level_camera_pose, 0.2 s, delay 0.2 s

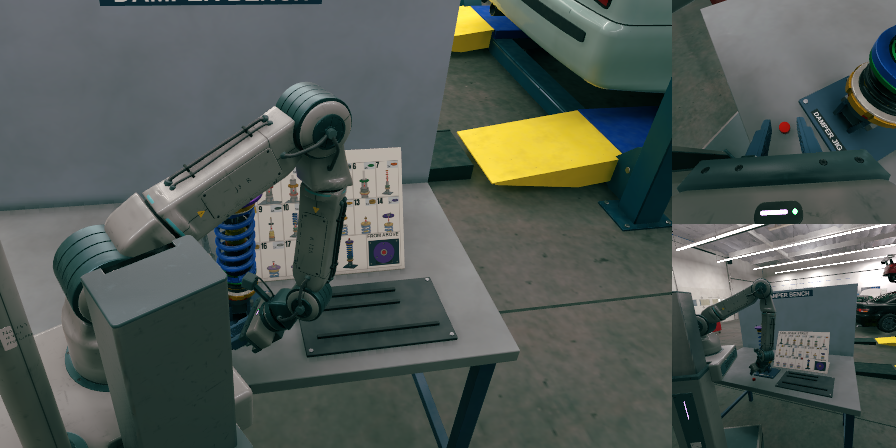R -153 985 867, -69 71 14, 21 0 98, 36. Base. Camera 1053, 4 62 79, 100 -6 0
R462746467431571514521500598036 B500500500

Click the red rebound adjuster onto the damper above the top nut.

R460750467431571513519500598036
